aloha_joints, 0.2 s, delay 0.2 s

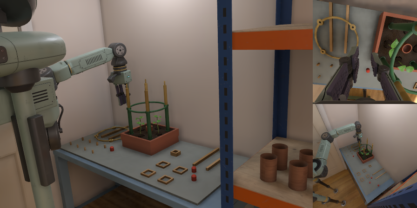R joints -52 106 81 77 76 99 156, 805 107 204, 5 -3 -100, -7 -100 3, 24. Torso joints 618. Base. Camera -314 -734 543, 83 50 -25, 49 -87 -7
[-0.901, 1.859, 1.411, 1.338, 1.320, 1.726, 2.727, 0.20, 0.618, 0.000, 0.000, 0.000]

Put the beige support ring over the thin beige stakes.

[-1.008, 1.774, 1.451, 1.478, 1.381, 1.636, 2.720, 0.20, 0.618, 0.000, 0.000, 0.000]
